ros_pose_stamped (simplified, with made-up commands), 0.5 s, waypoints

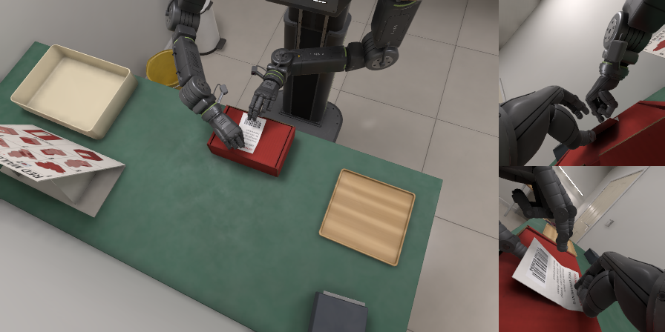R 437 -46 81, 17 38 -91, 37 83 42, 0, tips 17 37 68, 14 41 105, 5 37 62, -9 34 56, -19 33 50. L 353 -40 112, 85 -2 -53, -53 -8 -84, 28, tips 12 -16 104, 20 -56 107, 5 -56 105, -8 -34 51, -18 -33 46. Base. Camera 734 192 869, -29 -22 -93, -40 91 -9
right_pose: {position: {x: 0.4375, y: -0.0462, z: 0.0812}, orientation: {x: 0.201, y: 0.956, z: 0.209, w: 0.043}}
right_gripper: {position: 0.0000}
right_thumb: {thumb_x: 0.0173, thumb_y: 0.0371, thumb_z: 0.0675}
right_index: {index_x: 0.0143, index_y: 0.0411, index_z: 0.1048}
right_middle: {middle_x: 0.0052, middle_y: 0.0368, middle_z: 0.0622}
right_ring: {ring_x: -0.0087, ring_y: 0.0337, ring_z: 0.0560}
right_little: {little_x: -0.0189, little_y: 0.0325, little_z: 0.0504}
left_pose: {position: {x: 0.3526, y: -0.0401, z: 0.1125}, orientation: {x: -0.638, y: 0.599, z: -0.362, w: 0.321}}
left_gripper: {position: 0.0280}
left_thumb: {thumb_x: 0.0123, thumb_y: -0.0155, thumb_z: 0.1041}
left_index: {index_x: 0.0205, index_y: -0.0560, index_z: 0.1067}
left_middle: {middle_x: 0.0050, middle_y: -0.0564, middle_z: 0.1049}
left_ring: {ring_x: -0.0081, ring_y: -0.0341, ring_z: 0.0515}
left_little: {little_x: -0.0179, little_y: -0.0331, little_z: 0.0462}
base: {forward: 0.0000, left: 0.0000, turn_left: 0.000}

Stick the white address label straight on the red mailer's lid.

right_pose: {position: {x: 0.4375, y: -0.0471, z: 0.0747}, orientation: {x: 0.201, y: 0.957, z: 0.204, w: 0.042}}
right_thumb: {thumb_x: 0.0178, thumb_y: 0.0368, thumb_z: 0.0681}
right_index: {index_x: 0.0144, index_y: 0.0434, index_z: 0.1049}
right_middle: {middle_x: 0.0052, middle_y: 0.0364, middle_z: 0.0622}
right_ring: {ring_x: -0.0083, ring_y: 0.0338, ring_z: 0.0561}
right_little: {little_x: -0.0188, little_y: 0.0325, little_z: 0.0503}
left_pose: {position: {x: 0.3414, y: -0.0409, z: 0.1103}, orientation: {x: -0.639, y: 0.599, z: -0.361, w: 0.320}}
left_gripper: {position: 0.0316}
left_thumb: {thumb_x: 0.0130, thumb_y: -0.0143, thumb_z: 0.1037}
left_index: {index_x: 0.0203, index_y: -0.0584, index_z: 0.1052}
left_middle: {middle_x: 0.0050, middle_y: -0.0574, middle_z: 0.1049}
left_ring: {ring_x: -0.0081, ring_y: -0.0339, ring_z: 0.0547}
left_little: {little_x: -0.0178, little_y: -0.0332, little_z: 0.0488}
base: {forward: -0.0001, left: -0.0001, turn_left: 0.000}
